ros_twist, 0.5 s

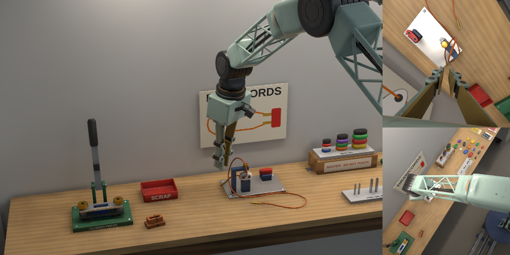R 993 305 951, 13 8 -99, -62 78 -2, 16. Camera -685 736 1846, 89 -18 -41, -21 -98 -3

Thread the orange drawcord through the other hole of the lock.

twist: {linear: {x: -0.087, y: -0.152, z: 0.085}, angular: {x: 0.18, y: -0.40, z: 0.11}}
gripper: {position: 0.016}
